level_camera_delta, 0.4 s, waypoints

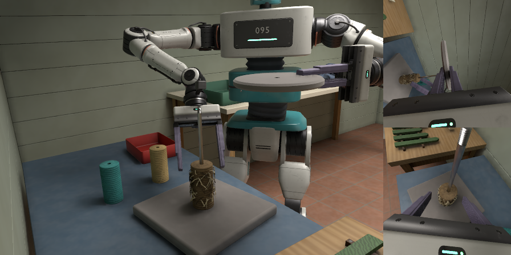R 10 323 741, 4 79 -61, -100 0 -6, 100. L 246 98 676, -96 0 -28, 0 -100 0, 16. Base. Camera 461, -1 28 96, 100 5 0

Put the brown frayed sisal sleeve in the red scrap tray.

R501535472499500501470 L500499500500500501491
